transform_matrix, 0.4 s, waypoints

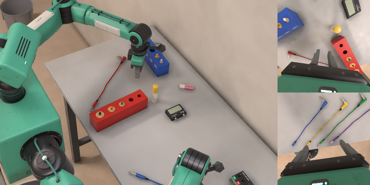R 425 -474 965, 0 0 -100, 0 -100 0, 110. L 595 129 926, 0 0 -100, -65 -76 0, 28. Base. Camera -81 -957 2205, 36 57 -74, 87 -50 4
right matrix: 1.000 0.000 -0.002 0.425 0.000 -1.000 0.002 -0.474 -0.002 -0.002 -1.000 0.965; gripper: 0.110
left matrix: 0.760 -0.650 -0.002 0.595 -0.650 -0.760 0.004 0.129 -0.004 -0.002 -1.000 0.926; gripper: 0.028
base: 0.000 0.000 0.000

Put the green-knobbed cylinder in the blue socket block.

right matrix: 1.000 0.000 -0.001 0.425 0.000 -1.000 0.001 -0.474 -0.001 -0.001 -1.000 0.965
left matrix: 0.759 -0.651 -0.009 0.489 -0.651 -0.759 0.001 0.061 -0.008 0.006 -1.000 0.915
